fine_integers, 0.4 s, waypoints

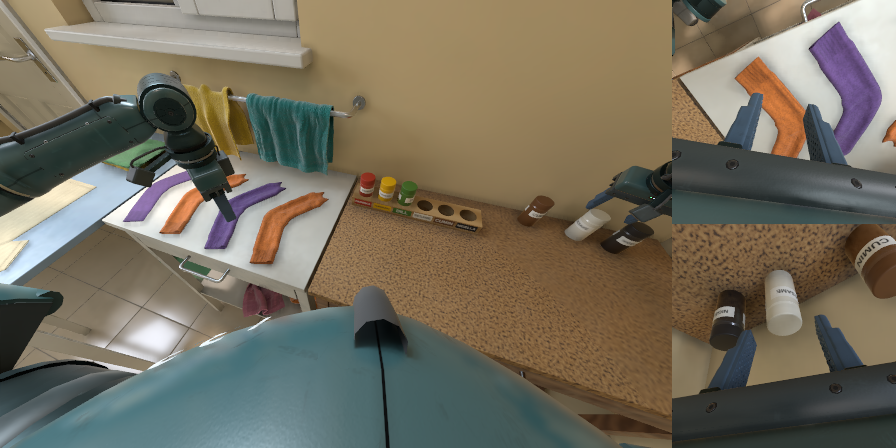R 550 -573 896, 36 -21 -91, 52 85 1, 61. L 400 287 934, 0 0 -100, 71 70 0, 43. Base. Camera 106 11 1272, 64 9 -76, 14 -99 0
54951,-57301,89561,7375,26198,-1463,6133,39987,28746,93425,12063,28943,-22,4295,0,0,0

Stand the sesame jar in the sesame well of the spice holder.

56828,-58538,84645,7380,26199,-1470,5833,39988,28743,93424,12064,28944,-23,4295,-13,-8,-4
